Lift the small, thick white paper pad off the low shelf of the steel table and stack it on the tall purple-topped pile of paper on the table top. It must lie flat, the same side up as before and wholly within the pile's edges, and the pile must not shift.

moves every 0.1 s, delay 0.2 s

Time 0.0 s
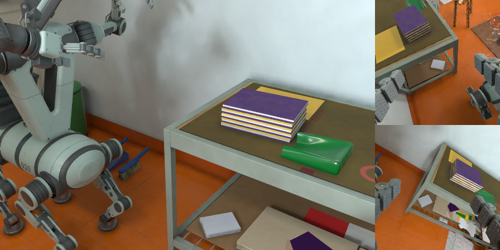C528 R436581487553545571585471455116e343613454 L455576629548561437421500439116e416610712

hold
R500502500 L500502500
R500508500e500508500 L500508500e500508500
R500515500e500516500 L500515500e501515500
R500521500e500521500 L500521500e500521500
R500525500e498523500 L500525500e496525500
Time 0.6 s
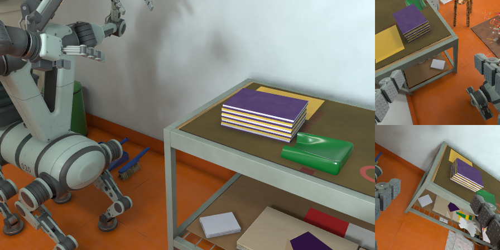C528 R436585487553546571585471455116e343616454 L455580629548561437421500439116e415614712

R500524500e498522500 L500524500e495523501
R500522500e499521500 L500521500e498521500
R500518500e500518500 L500518500e501518500
R500517500e501518500 L500517500e501518500
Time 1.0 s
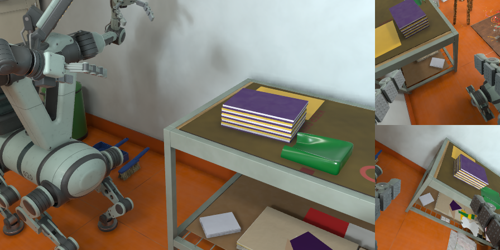C528 R436595487553545571585471455116e342626454 L455590629548561437421500439116e414624712

R500517500e501518500 L500518500e500518500
R500519500e500518500 L500518500e500518500
R500518500e500518500 L500518500e501517500
R500517500e501518500 L500517500e502518500
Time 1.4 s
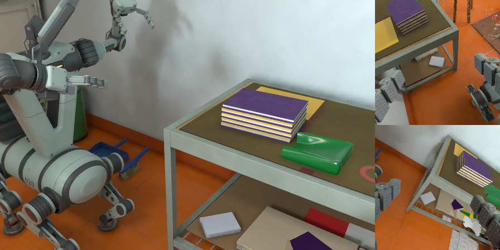C528 R436602487553545571585471455116e343632454 L455597629548561437421500439116e414630712

R500514500e502516500 L500515500e504516500
R500509500e502511500 L500509500e505510500
hold
L500500500
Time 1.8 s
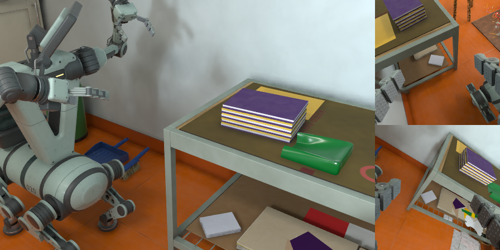C528 R436609487553545571585471455116e343640454 L454604629548561437421500439116e415638712

hold
hold
hold
L507506497501499501500
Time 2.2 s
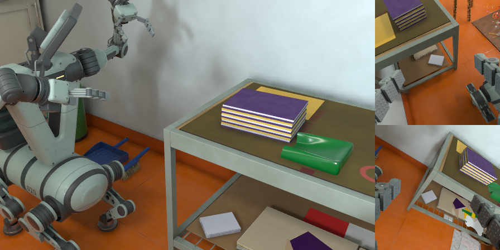C528 R436609487553545571585471455116e343641454 L455604629548561437421500439116e416639712

L515513493502498502500
L522519489502497502500
L528523487502496502500
L532528484503496503500
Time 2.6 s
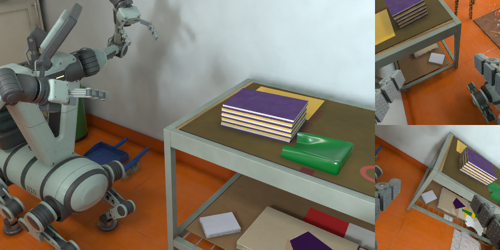C528 R436609487553545571585471455116e343641454 L461609626548564440422499437116e415638712

L535532482503495503500
L535535482503494502500e508492499
L534536483502494502500e511492497
L533537483502495502500
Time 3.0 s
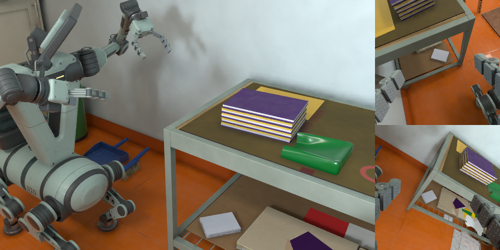C528 R436609487553546571585471455116e343641454 L476623618549569447427499432116e418634712

L531539483502494501500
L529540484501494501500
L527542485501494501500
L524544486501493501500
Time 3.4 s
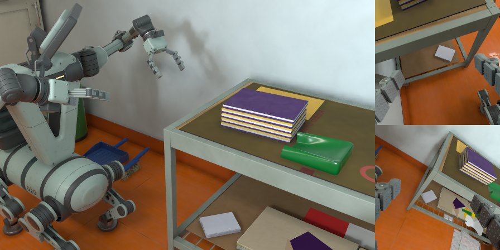C528 R436609487553546571585471455116e343641454 L490641611550572453433498426116e424629710

L521546487501493501500
L518549490501492501500e519499493
L514550492501492501500
L510551493500492500500
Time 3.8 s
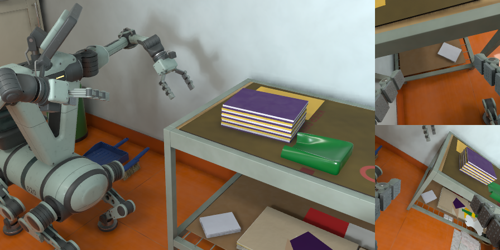C528 R436609487553546571585471455116e343641454 L498658606553574459440498420116e430626708

L507552495500492501500
L504552496501492501500
L503552497501491501500
L502553497500491501500
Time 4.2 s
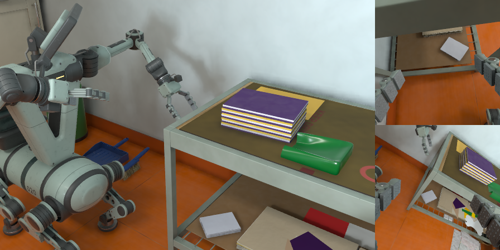C528 R436609487553546571585471455116e343641454 L503684603556576467451499413116e441627703

L501553497500491501500
L502553495501490501500
L505552492501490501500
L509550489501490502500
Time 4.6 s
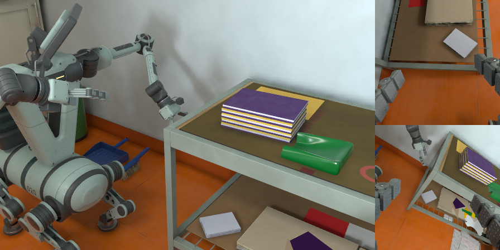C528 R436609487553546571585471455116e343641454 L504705602559577475463499407116e450630697

L512549486501489502500e532524464
L515547482501489502500e531524459
L519543479501490502500
L521540477501490503500
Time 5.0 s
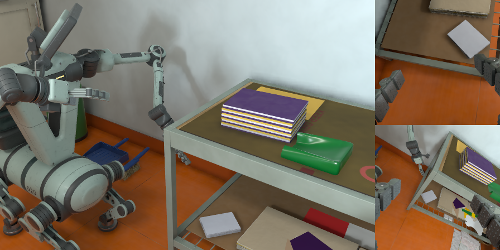C528 R436609487553546571585471455116e343641454 L509730595560579487480499402116e467643678

L523538475501490503500
L525536472501490503500
L525535470500490504500e512522451
L524533469499490505500e509520449
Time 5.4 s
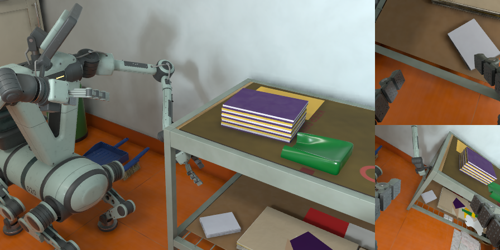C528 R436609487553546571585471455116e343641454 L520747584558581498496500400116e476655658

L524530467499490506500
L522530466499490507500
L519527466499491507500
L513523469498492506500
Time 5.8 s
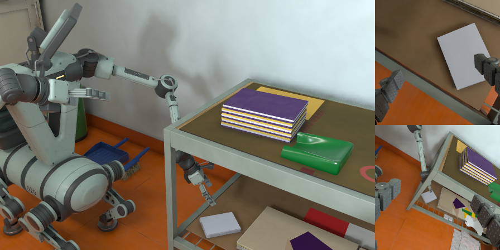C528 R436609487553546571585471455116e343641454 L530762570550586506512500401116e478664635

L509519473498493505500
L506514480499495504500
L504509486499497502500
L502504493499499501500
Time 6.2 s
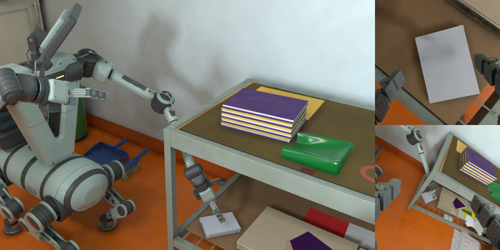C528 R436609487553546571585471455116e343641454 L534771559542590510522501402116e475670619

hold
hold
hold
L502505500
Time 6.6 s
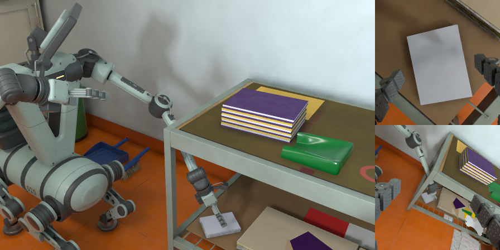C528 R436609487553545571585471455116e343641454 L535772556541591510524500403116e473672613

L503511501
L502515501
L503514502
L502512501
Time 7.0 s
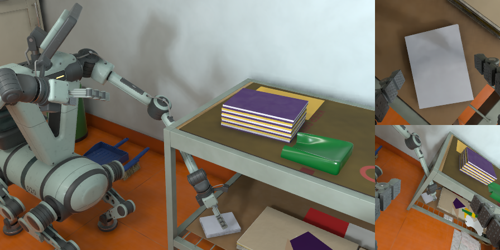C528 R436609487553545571585471455116e343641454 L536776557541591510524500403116e471674610

L501510500
L499509499
L500509500
L500508500
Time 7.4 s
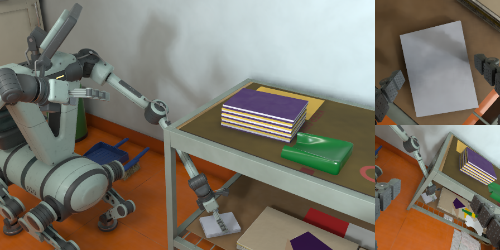C528 R436609487553545571585471455116e343641454 L536781557541591510524500403116e469677607

L500507500
hold
hold
hold
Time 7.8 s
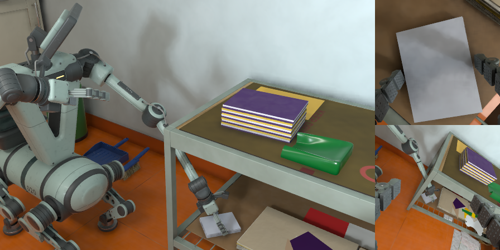C528 R436609487553545571585471455116e343641454 L537784557541591510524500403116e467679604

L500500500500500500481
hold
hold
hold
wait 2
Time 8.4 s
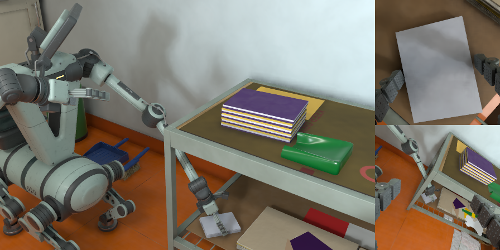C528 R436609487553545571585471455116e343641454 L536784557541591510524500403113e467679603

hold
hold
L500500500
L500494501
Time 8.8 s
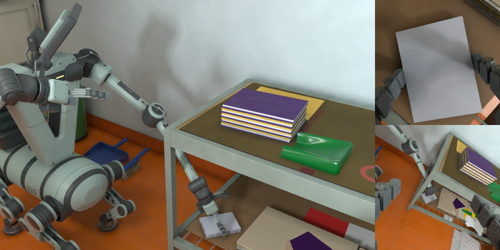C528 R436609487553545571585471455116e343641454 L536784557541591510524500403109e467679604

L500486502
L500479506
L498477511
L497481514
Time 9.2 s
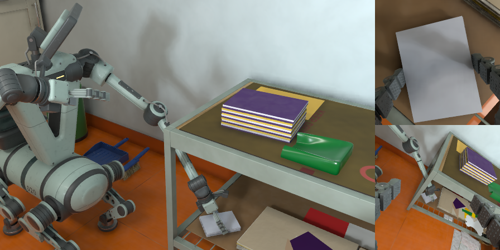C528 R436609487553545571585471455116e343641454 L536781557541591510524500403109e469677607

L497487512500500500500
L499493507
hold
L500499500
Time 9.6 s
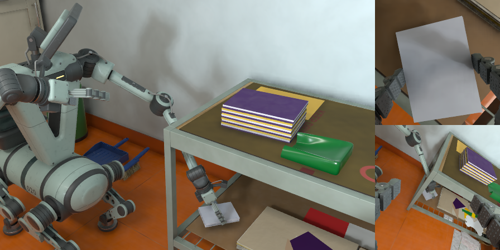C528 R436609487553545571585471455116e343641454 L535773563541591510523500403109e475672620

hold
L500498501
L498493506500501498500
L495486513501503496500
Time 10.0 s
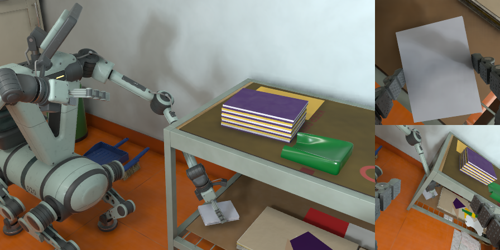C528 R436609487553545571585471455116e343641454 L535773563541591510524500403109e475672620

L492479521502504494500
L490474527502505493500
L488469532502506492500e505478546
L487466536502506492500e502477547
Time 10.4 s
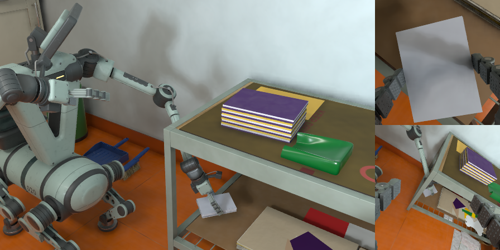C528 R436609487553545571585471455116e343641454 L532766570549587509519500402109e477668629

L486465537502506492500e498477547
L485465537502506493500e494476547
L484465536502507495500
L484465536501507497500
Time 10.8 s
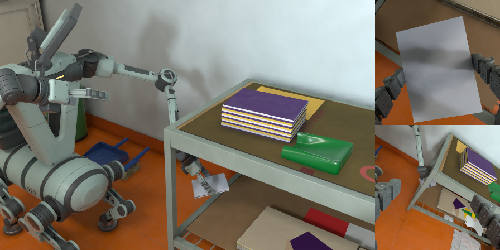C528 R436609487553545571585471455116e343641454 L525749587561579505507500400109e476655656

L484464535501507498500
L484462533501508499500
L484461532500509499500
L485460531500509499500
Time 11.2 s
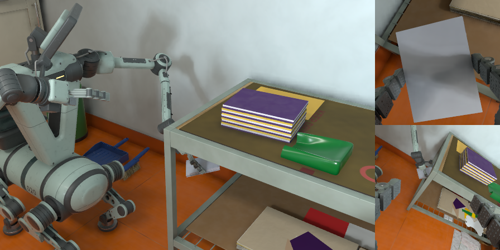C528 R436609487553545571585471456116e343641454 L517732603564577498495501400109e468644678

L486459529500509498500
L487457528499509497500
L489455526499510497500
L490454525499510497500e445475533
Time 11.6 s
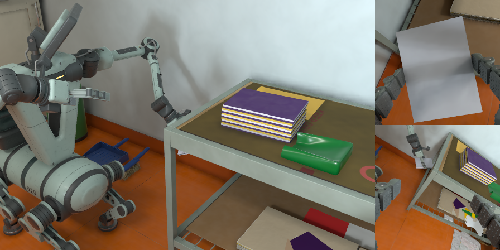C528 R436609487553545571585471456116e343641454 L511717614565576489483501401109e456634692

L491453523498509496500
L492452520497509496500
L495450516498509496500
L498448512498508496500
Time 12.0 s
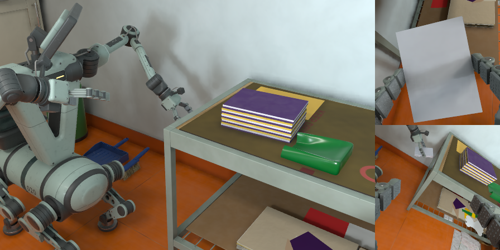C528 R436609487553545571585471456116e343641454 L506696625566572478469499405109e432622707

L502448507498506496500
L507448500498505496500
L512449491499503497500
L517452485499502498500
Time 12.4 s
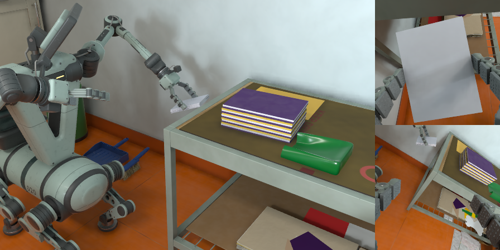C528 R436609487553545571585471455116e343641454 L506671629567567467457498410109e411609711

L521457479
L524461474500500499500
L527466470
L529469467500500500500
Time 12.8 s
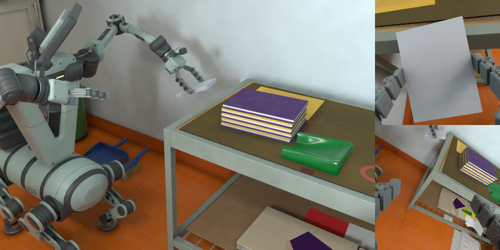C528 R436609487553546571585471455116e343641454 L513653621567566466456498410109e417609710

L530472466501500501500
L531475465501500501500
L532478464501500501500
L533480463501501501500e558536443
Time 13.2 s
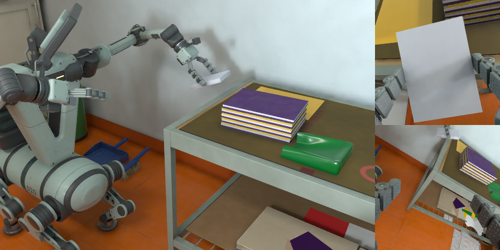C528 R436609487553546571585471455116e343641454 L528639605565568467456499410109e451626696

L533482462501501502500e548522441
L533483462502501502500
L532485461502501503500
L532487460502501503500
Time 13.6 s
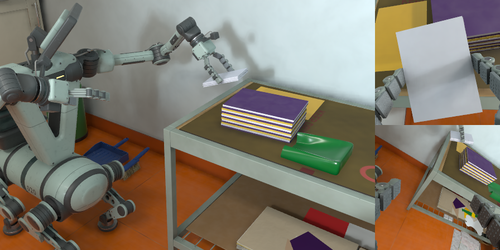C528 R436609487553546571585471455116e343641454 L541632590561572467454498411109e470636676

L532489459503501503500
L531490459503500504500
L529492459503500504500
L527495461504500504500
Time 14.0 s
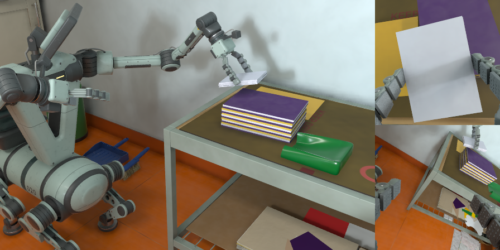C528 R436609487553546571585471455116e343641454 L557627570553579470452498412109e484632641

L522497467504500504500
L517498474503499503500
L513499482502499501500
L509499488501499500500
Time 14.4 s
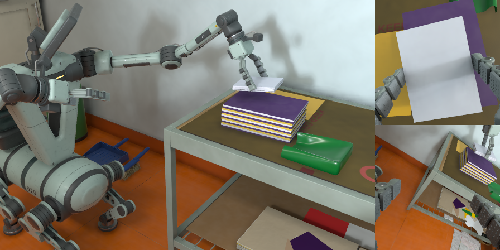C528 R436609487553546571585471455116e343641454 L565626556546585474452499412109e485623622

L505498496
L503498500500500499500
hold
hold
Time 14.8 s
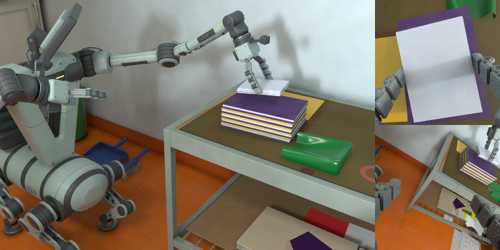C528 R436609487553546571585471455116e343641454 L568626551545586475452500412109e484617612

hold
hold
L500499501
hold
L500499501
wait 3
L500504500501500502500
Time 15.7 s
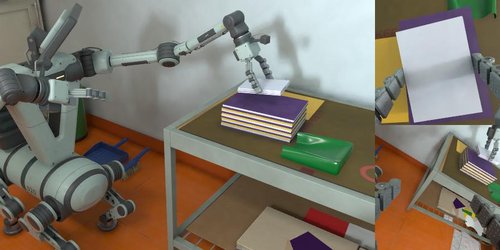C528 R436609487553545571585471455116e343641454 L568626552545586475452500412109e484617613

L499510499502501504500
L498516498503502505500
L498519499503501505500
L499518499503501504500
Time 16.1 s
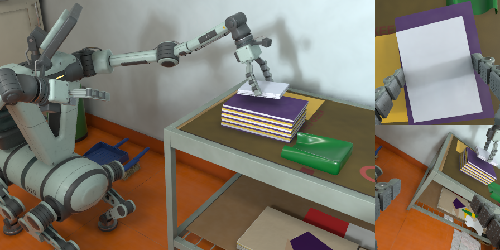C528 R436609487553545571585471455116e343641454 L568629551541588476451500413109e483616611

L499515499
L499511500
L500508501
L500504500500500501500
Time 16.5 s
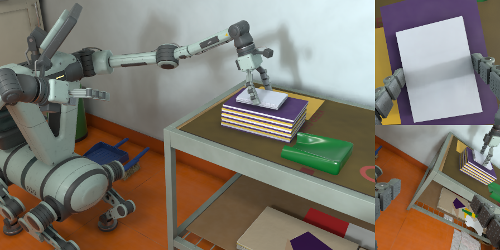C528 R436609487553545571585471455116e343641454 L568637551537591479450500413109e483618609

hold
hold
hold
L500501500500500500510
hold
